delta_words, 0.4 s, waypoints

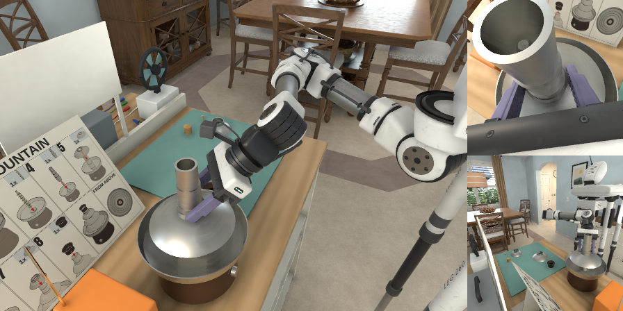R -78 435 407, -71 68 -15, -20 0 98, 55. Base. Camera 654, 0 62 79, 100 0 0

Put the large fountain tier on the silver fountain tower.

R down 10 away 1 close 15 B500500500
